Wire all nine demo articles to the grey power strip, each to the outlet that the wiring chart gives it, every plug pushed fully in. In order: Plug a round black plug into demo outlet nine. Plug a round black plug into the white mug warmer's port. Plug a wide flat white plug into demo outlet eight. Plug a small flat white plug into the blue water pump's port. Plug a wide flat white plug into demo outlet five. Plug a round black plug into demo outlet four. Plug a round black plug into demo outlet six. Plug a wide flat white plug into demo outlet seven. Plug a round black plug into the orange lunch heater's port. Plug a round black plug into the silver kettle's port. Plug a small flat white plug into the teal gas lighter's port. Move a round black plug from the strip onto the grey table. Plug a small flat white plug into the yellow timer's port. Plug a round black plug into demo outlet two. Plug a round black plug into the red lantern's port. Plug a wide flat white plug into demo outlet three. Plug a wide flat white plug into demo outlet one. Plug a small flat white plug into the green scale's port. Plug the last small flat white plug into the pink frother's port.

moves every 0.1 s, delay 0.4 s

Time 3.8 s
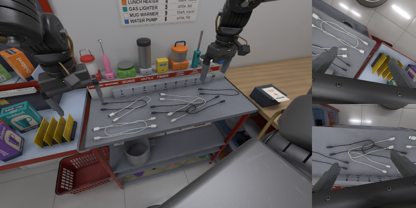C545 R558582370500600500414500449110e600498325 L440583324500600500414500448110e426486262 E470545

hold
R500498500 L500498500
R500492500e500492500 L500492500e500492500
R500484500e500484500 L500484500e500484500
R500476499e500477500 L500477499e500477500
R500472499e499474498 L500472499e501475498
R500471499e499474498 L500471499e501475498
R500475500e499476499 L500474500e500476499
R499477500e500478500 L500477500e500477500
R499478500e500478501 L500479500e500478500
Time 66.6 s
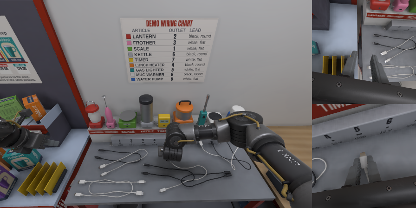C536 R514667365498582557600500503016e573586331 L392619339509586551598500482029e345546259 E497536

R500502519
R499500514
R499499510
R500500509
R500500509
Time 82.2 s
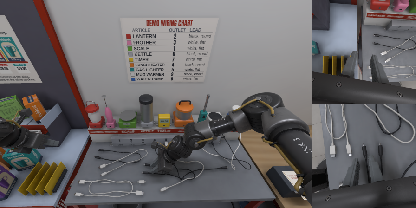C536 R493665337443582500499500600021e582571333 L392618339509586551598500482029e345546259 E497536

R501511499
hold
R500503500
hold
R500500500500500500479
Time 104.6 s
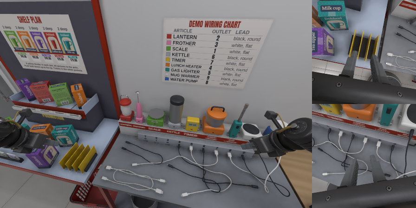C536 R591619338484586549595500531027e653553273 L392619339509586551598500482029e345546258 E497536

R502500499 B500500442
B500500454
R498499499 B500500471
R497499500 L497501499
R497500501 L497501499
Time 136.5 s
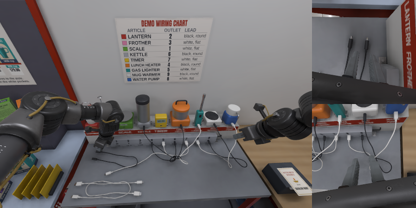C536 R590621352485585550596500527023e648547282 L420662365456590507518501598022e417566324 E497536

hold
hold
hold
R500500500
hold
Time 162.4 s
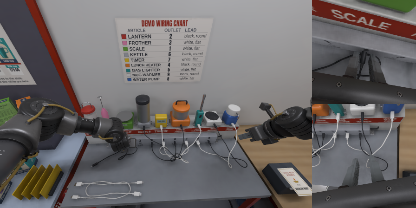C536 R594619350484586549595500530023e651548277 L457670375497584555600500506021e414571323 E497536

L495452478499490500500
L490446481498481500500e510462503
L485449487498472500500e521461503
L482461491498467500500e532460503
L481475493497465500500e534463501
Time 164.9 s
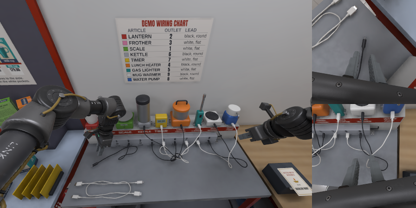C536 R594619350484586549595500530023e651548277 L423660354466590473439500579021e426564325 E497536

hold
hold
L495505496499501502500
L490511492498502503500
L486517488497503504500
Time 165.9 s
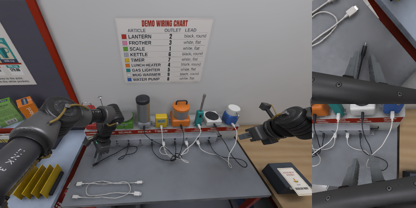C536 R594619350484586549595500530023e651548278 L418669350463588470437500577021e426571325 E497536

hold
hold
L499500500
L499500500500500500478
hold
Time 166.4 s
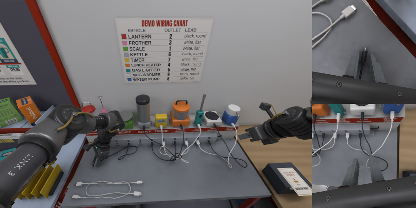C536 R594619350484586549595500530023e651548277 L416676348460586469438500579021e428577324 E497536

hold
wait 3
L500489500
L500476500500501500500e491475502
L499460502500508500500e487458503
L497453502500517500500
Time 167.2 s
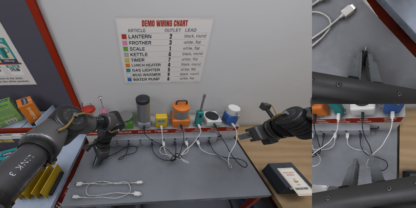C536 R594619350484586549595500530023e651548277 L416676348460586469438500579010e428578324 E497536

L496457504500526501500
L495466505499532501500
L495474506499535501500
L494477508499535501500
L494480508500535501500e489469494
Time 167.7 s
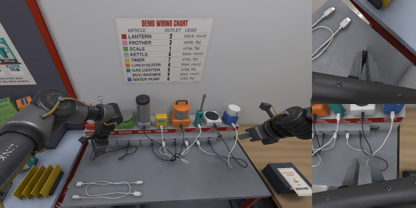C536 R594619350484586549595500530023e651548277 L415661349456587476451499587010e423564325 E497536

L494482508500535501500e483475493
L495485509500535501500e476483492
L495488511500535501500e467490490
L494490512501535501500e462495488
L494491512501535500500e455501485
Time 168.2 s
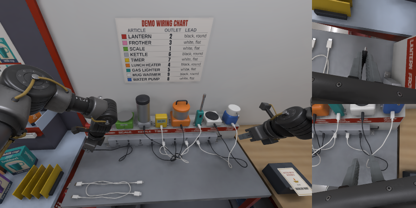C536 R594619350484586549595500530023e651548277 L413649352448586501502500600010e417546323 E497536

L495493512501535500500e449506481
L495495513501535500500e442516476
L495496513501535501500e438524470
L494497513501535501500e441523466
L494497513501535500500
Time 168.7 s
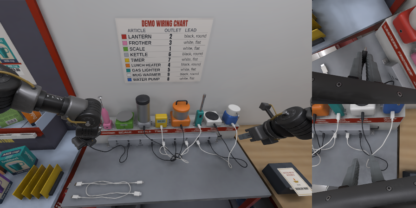C536 R594619350484586549595500530023e651548277 L410643358459585533563500577010e401542318 E497536

L495497513501533500500
L496498510501526500500
L498499507501519499500
L499500504500510499500
hold
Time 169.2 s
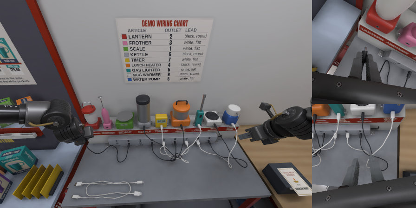C536 R594619350484586549595500530023e651548277 L407641364484584552596501529010e375550303 E497536

L501500500500501500500
L501500500
hold
L500503505499500500500
L499506515497500500500
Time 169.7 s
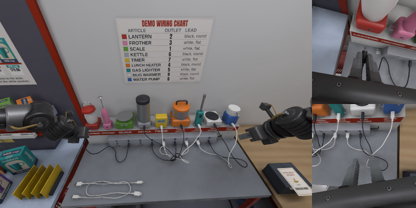C536 R594619350484586549595500530023e651548277 L406641367497584555600500506010e366552295 E497536

L499508523495500500500
L500507525
L500505521498500500500
L499502516
L499499511
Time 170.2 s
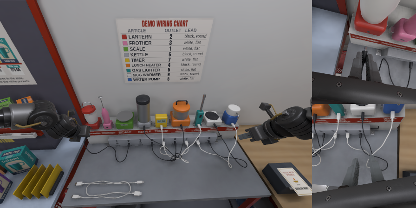C536 R594619350484586549595500530023e651548278 L406642371497585553600500506010e367553297 E497536

L499499509
L500500508
L500500510e506499505
L500500511e506499505
L500500513e506500505
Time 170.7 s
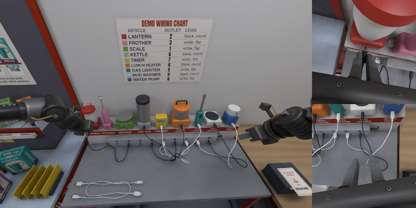C536 R594619350484586549595500530023e651548278 L406644379497587550600500506010e373554303 E497536

R500501502 L500500514e505501504
hold
hold
hold
L501500505501500500500
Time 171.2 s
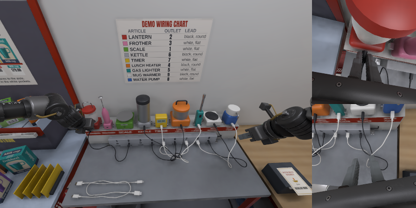C536 R594618351484586549595500530023e651548278 L406644383497587549600501506010e375554305 E497536

L501500501500500500511
L501500500
L500500500
R500500500
hold
hold
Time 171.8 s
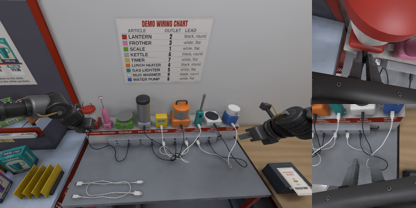C536 R594618350484586549595500530023e651548278 L406644382496588548600501506010e376553305 E497536

hold
hold
L500499498
L501494490502500500500
L501489480503499500507
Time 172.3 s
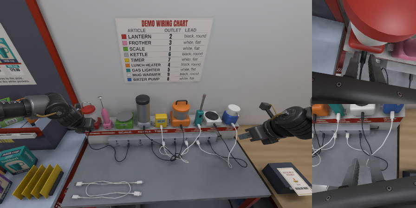C536 R594618350484586549595500530023e651548278 L406644382497588548600501506021e375553305 E497536

L502484465504494500500
L504483454504487500500
L507491454502478500500e506486503
L509501461499471500500
L509507467497466500500
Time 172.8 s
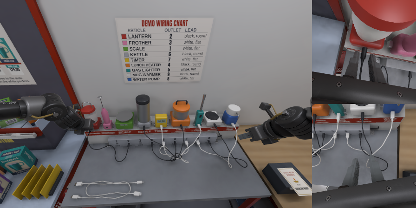C536 R594619350484586549595500530023e651548277 L406642378496586550600501506021e373552302 E497536

L509509469497465500500
L509510467497464499500e551489531
L508509465498464499500e555482528
L507507465498464499500e554479523
L507507465498465499500e545487517
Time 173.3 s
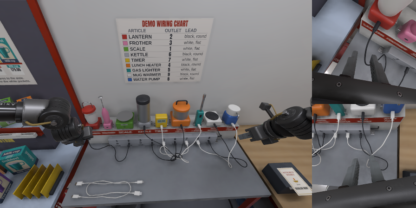C536 R594618350484586549595500530023e651548278 L409639358478585547591500542028e377547305 E497536

L508508466498465498500e532497512
L508509467498465498500e525500509
L508509468498465497500e520500506
L507508469499468498500e511500504
L506506474499474498500e504504502
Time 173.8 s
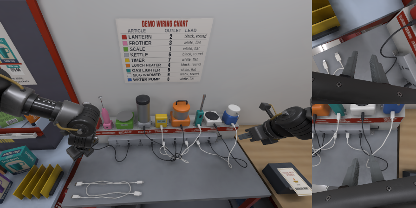C536 R594619350484586549595500530023e651548278 L413643344460587528556499583028e400541317 E497536

L505504482499482499500
L502502492500490499500
hold
hold
L500500499
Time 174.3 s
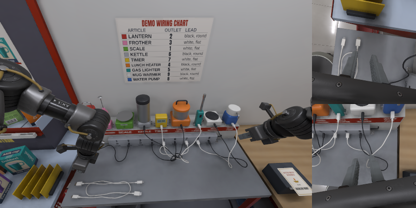C536 R594618350484586549595500530023e651548277 L417646328455589502503499600028e407541320 E497536

hold
L495501499
L485502498499501500500
L474507497499502500500
L468516497500502500500
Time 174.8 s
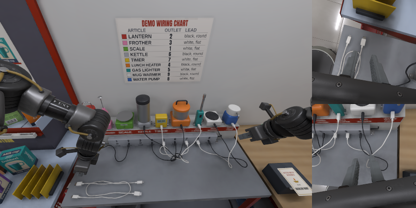C536 R594618350484586549595500530023e651548277 L418647325456590496491500600028e407542320 E497536

L472529497500502500500
L484541498
L496546500e505537506
L501545500e508538506
L501536500e503533502
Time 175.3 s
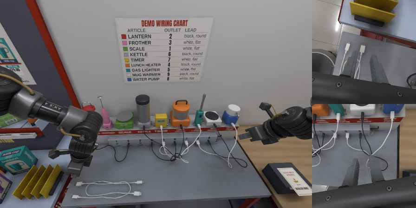C536 R594619350484586549595500530023e651548277 L410650324456590497493500600028e400544318 E497536

L500525499e498527499
L499516499e496518498
L500512500e499512499
L500509500e499509499
L501505500e501505500
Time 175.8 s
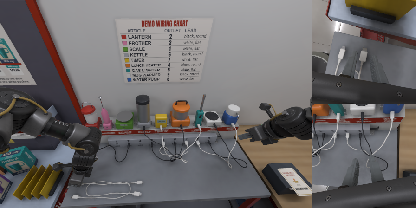C536 R594619350484586549595500530023e650548277 L406671323456590496494501600028e399562319 E497536

hold
hold
L500500500500500500472
hold
L500500500
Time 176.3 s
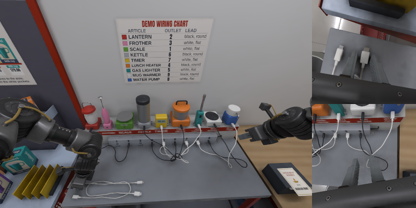C536 R594619350484586549595500530023e651548277 L406677323456590497494501600028e399568318 E497536

hold
hold
hold
hold
hold
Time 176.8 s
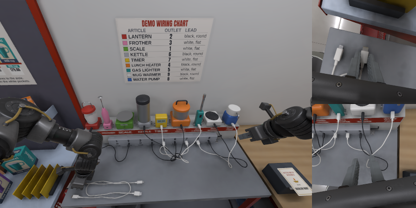C536 R594618350484586549595500530023e651548278 L406676323456590497494501600016e399568319 E497536

L500489500
L502477501500501500500
L513464507500508500500
L527461514500516501500
L543469523500525503500
L554482529501530503500e554486515
L560491532501534503500
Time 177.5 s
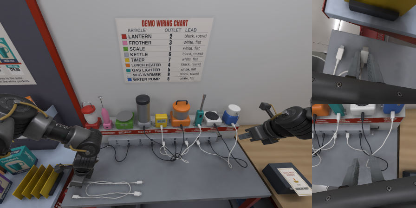C536 R594619350484586549595500530023e651548277 L407671323456590498495500600016e398564318 E497536

L559493533502535503500
L556496530502535502500
L554496528502535501500
L553497527502536501500
L552499527503536501500e524496500
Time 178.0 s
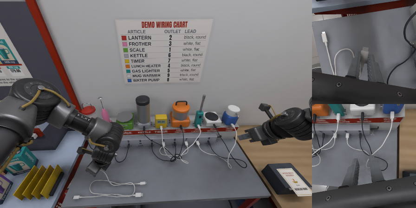C536 R594620350484586549595500530023e650548277 L430661336456588519541501591016e416556324 E497536

L551500527503535501500e513503500
L550501526503535501500e495516500
L547507525502534500500e486523501
L540514524502530499500e487523501
L526520518502521499500e489524500
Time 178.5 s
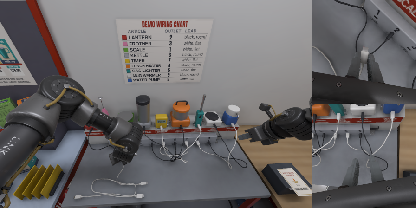C536 R594619350484586549595500530023e651548278 L456659351473586544586500552016e434554326 E497536

L511523510e488529499
L502517503
hold
hold
hold
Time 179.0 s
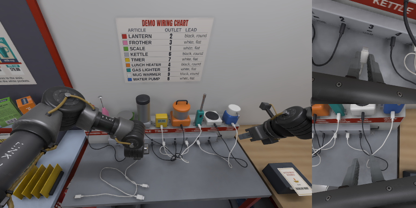C536 R594618350484586549595500530023e651548277 L475663361495584554600501508016e432563326 E497536

hold
hold
L499504511496500500500
L499507521492500499500
L499508526490500499500
L499506524493501499500
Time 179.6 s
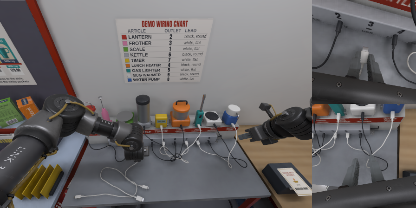C536 R594619350484586549595500530023e651548278 L475667362497584554600500506016e430569326 E497536

L500503519496501500500
L499500514499500500500
L500499510
L499499508
L499500509
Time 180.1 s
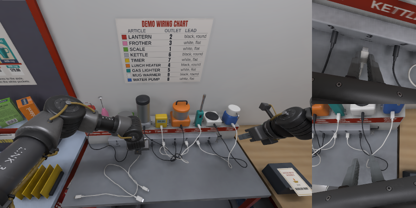C536 R594619350484586549595500530023e651548277 L475670371497589545600500506016e430570325 E497536

L499500511
L499500513
L499500514
L499500514
hold
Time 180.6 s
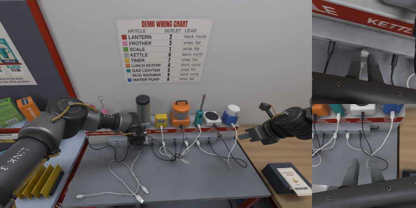C536 R594619351484586549595500530023e651548278 L475670376498590543600500506016e431571326 E497536

hold
hold
L499500505501500500500
L500499501500500500511
L500499500
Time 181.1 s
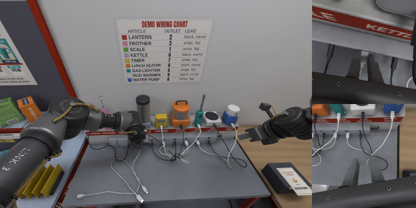C536 R594619351484586549595500530023e651548279 L475670378497591542600500505016e432571326 E497536

hold
hold
L500499497501500500500
L500491493503500500500
L500481487506501500500
L501465479510504500500
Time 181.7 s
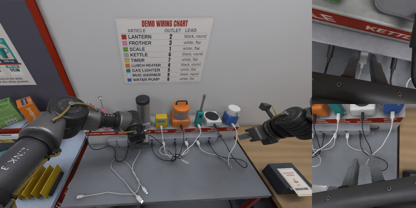C536 R594619350484586549595500530023e651548277 L475670377497591541600500505027e432570325 E497536

L500453472511510500500e480461500
L500447469508519500500e469456496
L498451470504528500500e456458491
L498464472501534500500e449471488
L497481472500535500500e449485486
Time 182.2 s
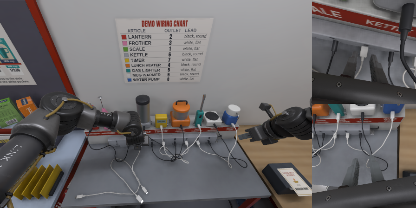C536 R594619350484586549595500530023e651548277 L475663372498587548600500503027e428565325 E497536

L498495472500536500500e450500485
L498503473500536499500e452508484
L499507472500536499500
L499508472500536499500
L499510471500536499500
